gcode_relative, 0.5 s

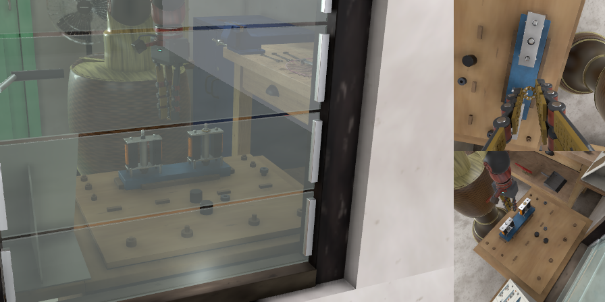R 463 -43 186, 0 2 -100, -98 -20 -1, 19. Base. Camera 1772 -566 596, -83 43 -34, 45 89 2

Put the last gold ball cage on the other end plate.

G91 G1 X8.2 Y-63.9 Z-8.3 A0.0 B0.0 C0.0 S0.0
